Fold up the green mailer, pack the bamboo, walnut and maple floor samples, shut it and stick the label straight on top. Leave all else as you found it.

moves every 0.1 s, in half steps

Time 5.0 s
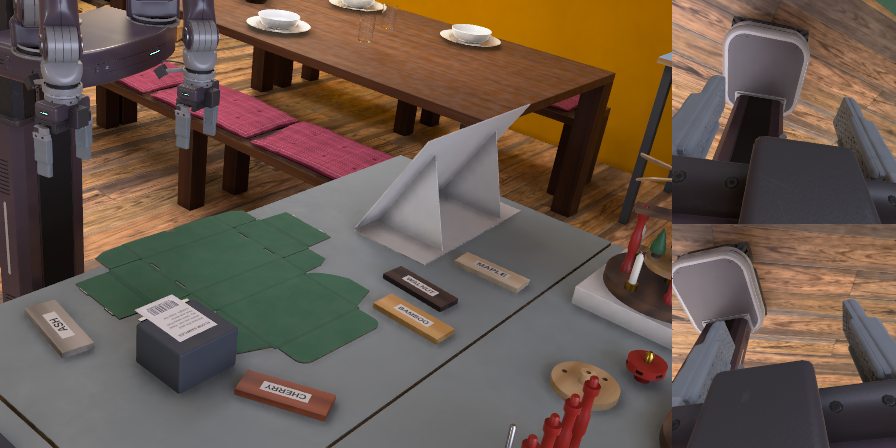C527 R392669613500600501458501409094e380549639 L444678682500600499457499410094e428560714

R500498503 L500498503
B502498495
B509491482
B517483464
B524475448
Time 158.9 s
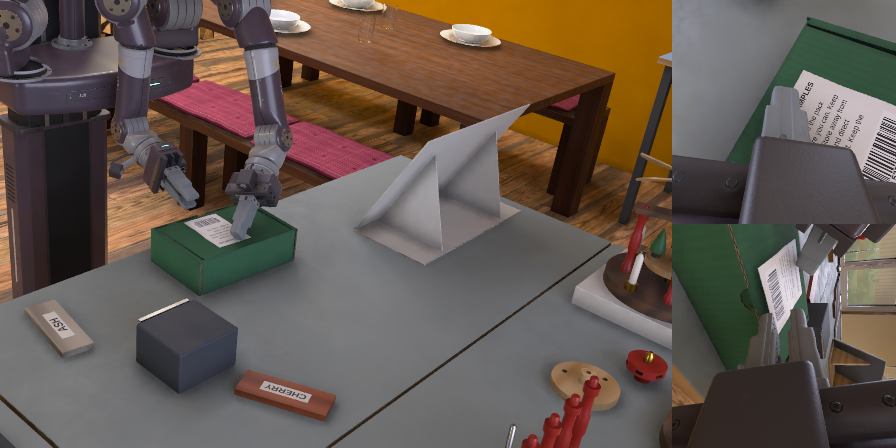C527 R450687624567535434525406476013e406599662 L476690599480555419412526539000e465599674

R483474488501498502518 L495476504
R475454481509494508500 L487470510
R467438480515490516524 L478478520
R464426483518486524500 L473492524
R466424486522484528522 L474508522
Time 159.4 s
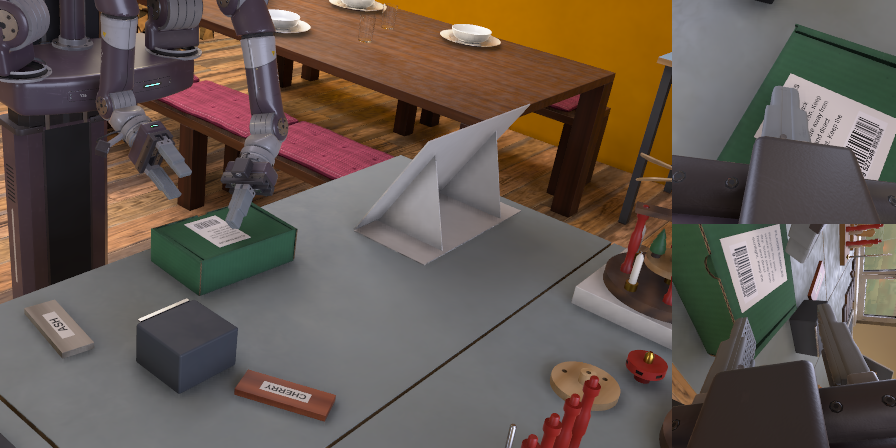C527 R444675620567547442536412470055e397579655 L472686603481556419412526539000e463593675

R467424487525484532500 L484524515
R470430491523484530508 L493532508
R477446493517488522500 L498522504
R484464495511492514500 L500506503
R493482498506496508500 L500490503
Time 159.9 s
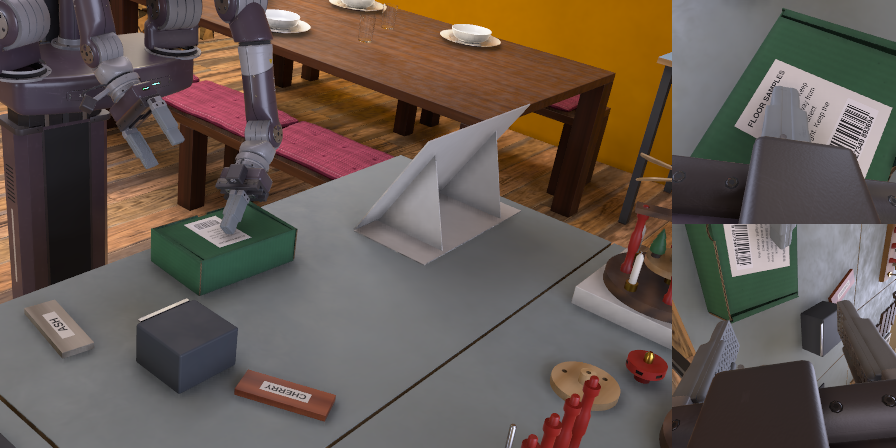C527 R437660618560570460558428462085e377556651 L470690604480555419412526539000e463596675

L497474502
L489468509
L478478520
L474494525
R497498502 L476508524
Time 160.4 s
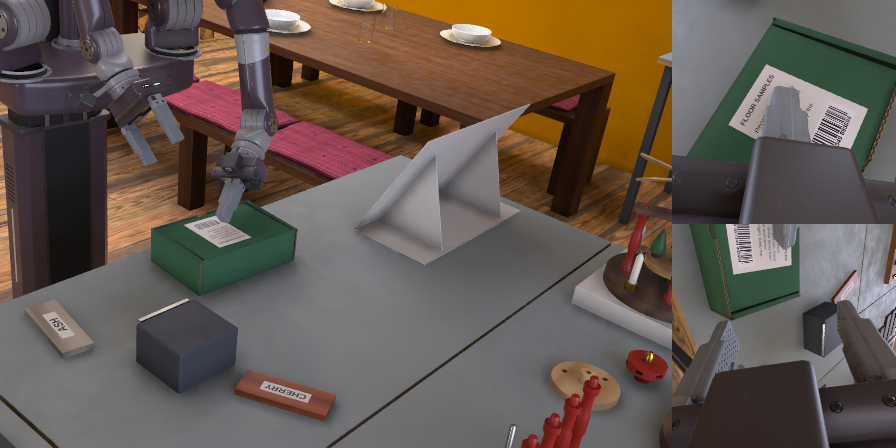C527 R437659617559571462559430461085e376555651 L468686607481556419412526539000e461590677

L485526517
L493534508
L498524501
L500504500
L497488502
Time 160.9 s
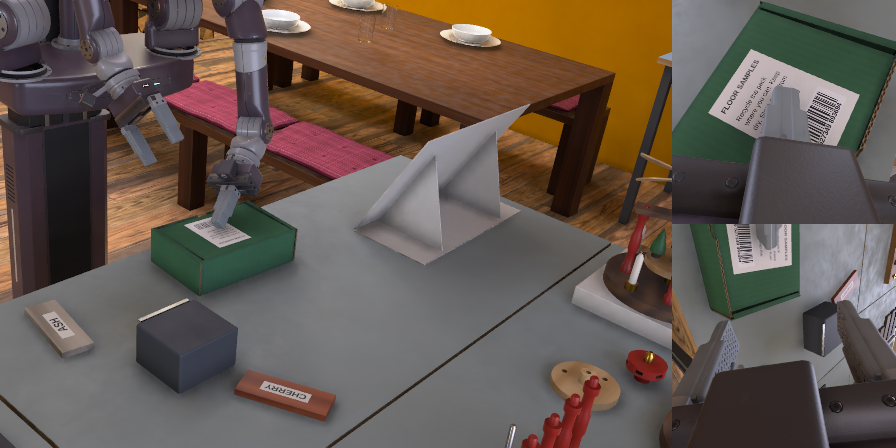C527 R437659617559571462559429461085e376555651 L465691609480555419412526539000e461594676

L495472504
L490468510
L480476520
L474494525e485492514
L476510524
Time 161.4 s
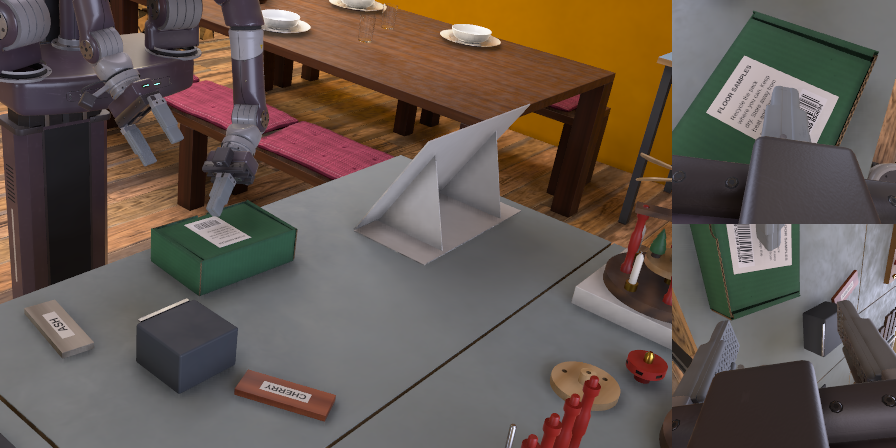C527 R437659617559571462559429461085e376555651 L462686613481556419412526539000e458589679

L484526515
L492532506
L498524501
hold
L498506504
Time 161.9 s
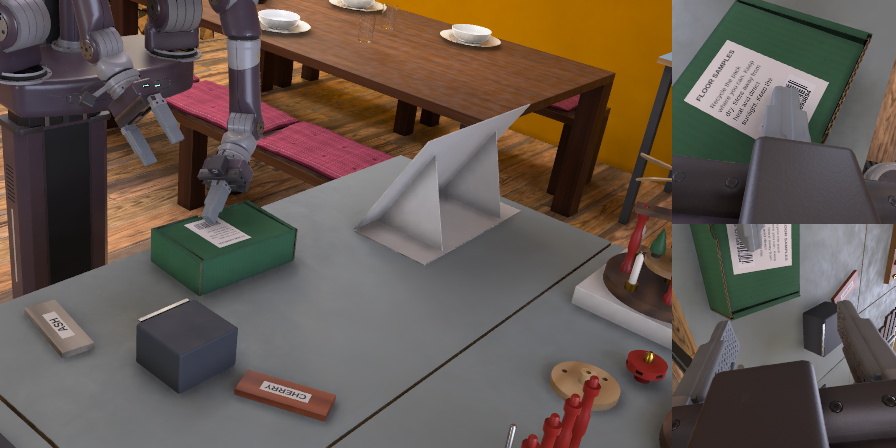C527 R437659617559571462559430461085e376556652 L460691614480555419412526539000e458593678

hold
hold
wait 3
R501500502
R503500500
hold
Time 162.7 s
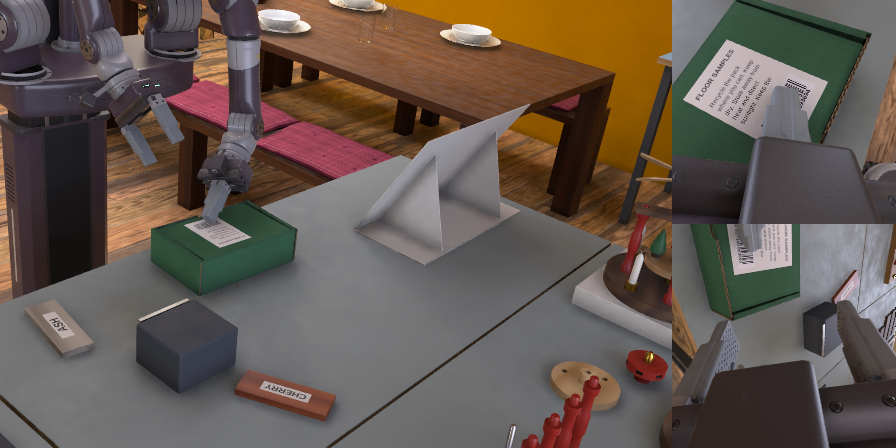C527 R437659617559571461559429461085e376556651 L460691615480555419412526539000e459593679

hold
hold
L497494502
L496478505503500500516
L504448512
L511422524500500500540
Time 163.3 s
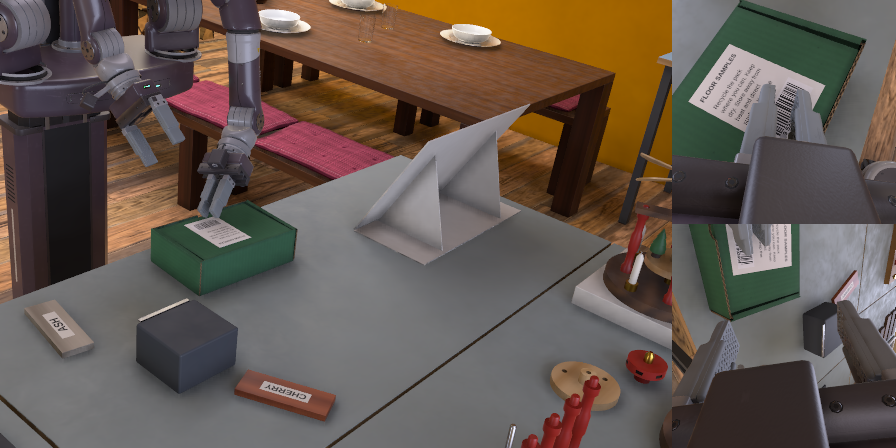C527 R438659617559571462559430461085e376556651 L460686616480556420412526539016e458588680

L518414536500500500531
L524414544500500500530
L528418546
L528424542500502500510
L520442532
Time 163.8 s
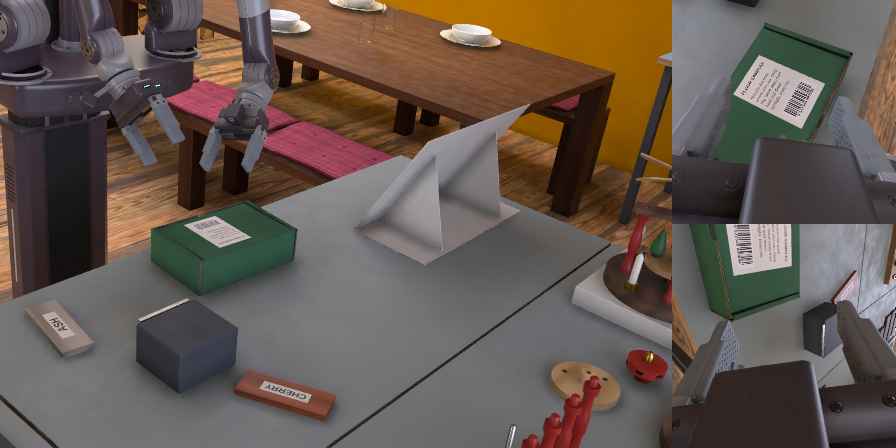C527 R438659617559571462559429461085e376556651 L467665626481556419412526539085e457570693

L513462520
L505482509
hold
L498498501
hold
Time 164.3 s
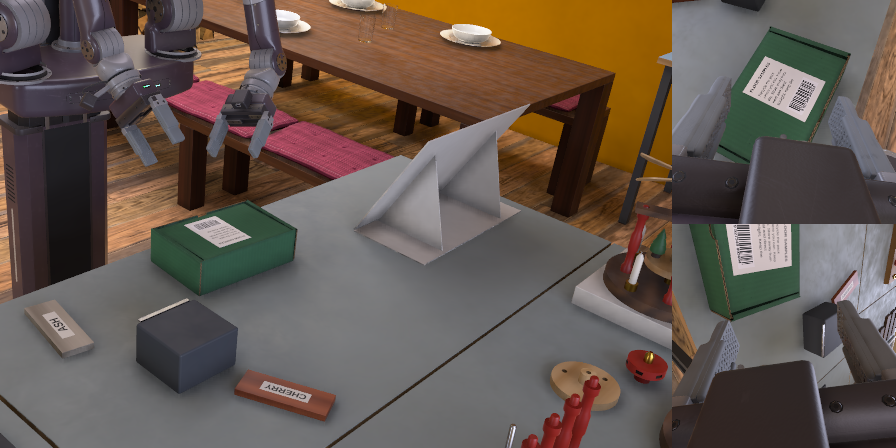C527 R438659617559571462559430461085e376556651 L468660629480556420412526540085e457566696

hold
hold
hold
hold
hold
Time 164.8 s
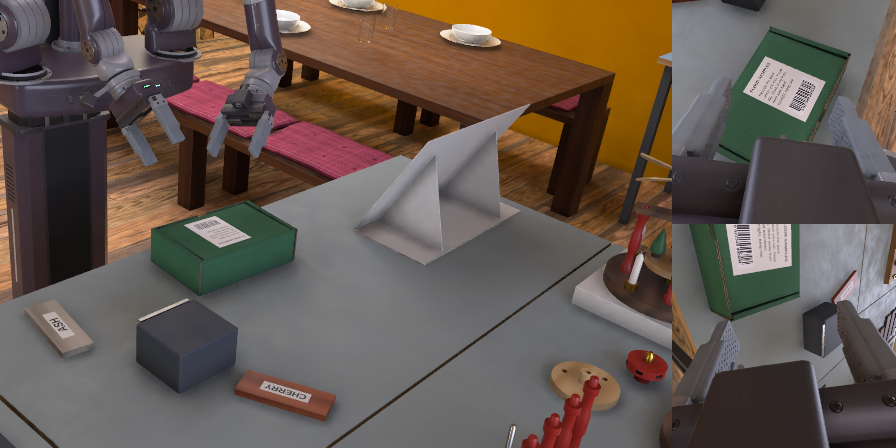C527 R438659617559571462559429461085e376556651 L468660629480556420412526540085e457566696

done
